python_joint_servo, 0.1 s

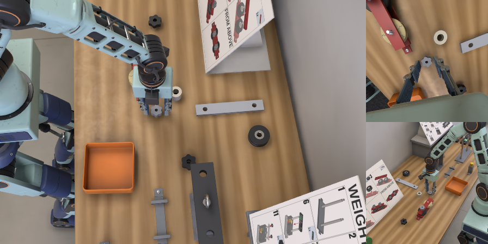R joints 28 24 26 125 -18 34 -72, 416 -38 36, 1 0 -100, 99 -13 1, 43. Torso joints 374. Base. Camera 426 -569 1183, 5 39 -92, 100 -10 1
arm.servo_j([0.488, 0.413, 0.446, 2.182, -0.313, 0.598, -1.257])
arm.gripper.move(0.043)
torso.move(0.374)
base.move(0.000, 0.000, 0.000)

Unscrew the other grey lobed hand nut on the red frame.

arm.servo_j([0.472, 0.339, 0.426, 2.168, -0.226, 0.669, -1.105])
